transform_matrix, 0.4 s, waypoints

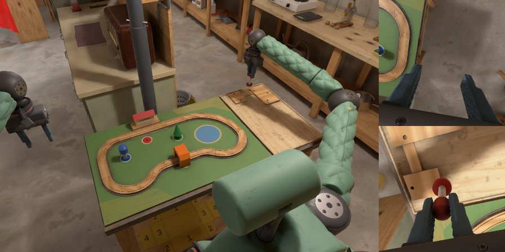R 869 -540 198, 0 0 -100, -100 0 0, 20. L 621 478 364, 0 0 -100, -1 100 0, 54. Base. Camera -121 265 965, 67 -29 -68, -41 -91 -2
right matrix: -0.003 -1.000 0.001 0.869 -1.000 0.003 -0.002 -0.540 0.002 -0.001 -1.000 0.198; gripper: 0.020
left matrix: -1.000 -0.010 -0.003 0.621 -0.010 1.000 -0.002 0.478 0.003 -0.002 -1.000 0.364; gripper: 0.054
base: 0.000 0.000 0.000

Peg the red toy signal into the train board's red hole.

right matrix: -0.003 -1.000 -0.002 0.857 -1.000 0.003 0.003 -0.384 -0.003 0.002 -1.000 0.200; gripper: 0.009
left matrix: -1.000 -0.010 -0.003 0.621 -0.010 1.000 -0.003 0.479 0.003 -0.003 -1.000 0.364
base: 0.000 0.000 0.001
